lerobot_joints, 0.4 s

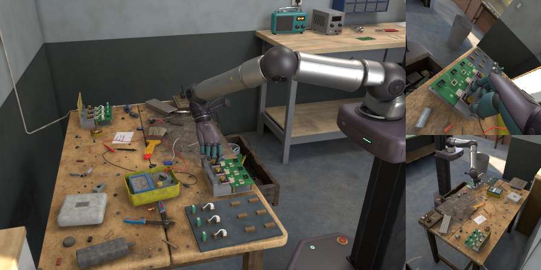R joints 6 78 -49 61 -106 -96 25, 555 -175 60, 0 0 -100, -12 99 0, 5, tips 7 33 125, 25 62 126, 7 45 70, -10 42 62, -22 41 56. Torso joints 692. Base. Camera 860 867 714, -22 -86 -46, -97 25 -1
{"j1.pos": 5.9, "j2.pos": 78.1, "j3.pos": -49.1, "j4.pos": 61.3, "j5.pos": -106.4, "j6.pos": -95.7, "j7.pos": 25.4, "grip.pos": 5, "thumb_x.pos": 6.5, "thumb_y.pos": 33.2, "thumb_z.pos": 124.5, "index_x.pos": 25.3, "index_y.pos": 61.7, "index_z.pos": 126.0, "middle_x.pos": 6.5, "middle_y.pos": 45.0, "middle_z.pos": 69.9, "ring_x.pos": -9.7, "ring_y.pos": 42.0, "ring_z.pos": 61.9, "little_x.pos": -21.5, "little_y.pos": 40.5, "little_z.pos": 56.1, "t1.pos": 692.5, "forward.pos": 0.0, "left.pos": 0.0, "turn_left.pos": 0.0}

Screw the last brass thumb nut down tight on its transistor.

{"j1.pos": 5.9, "j2.pos": 78.1, "j3.pos": -49.1, "j4.pos": 61.3, "j5.pos": -106.4, "j6.pos": -95.7, "j7.pos": 25.4, "grip.pos": 0, "thumb_x.pos": 14.0, "thumb_y.pos": 50.1, "thumb_z.pos": 122.4, "index_x.pos": 21.3, "index_y.pos": 45.3, "index_z.pos": 121.6, "middle_x.pos": 6.5, "middle_y.pos": 44.9, "middle_z.pos": 69.0, "ring_x.pos": -9.8, "ring_y.pos": 42.0, "ring_z.pos": 62.1, "little_x.pos": -20.9, "little_y.pos": 40.6, "little_z.pos": 55.4, "t1.pos": 692.5, "forward.pos": 0.0, "left.pos": 0.0, "turn_left.pos": 0.0}
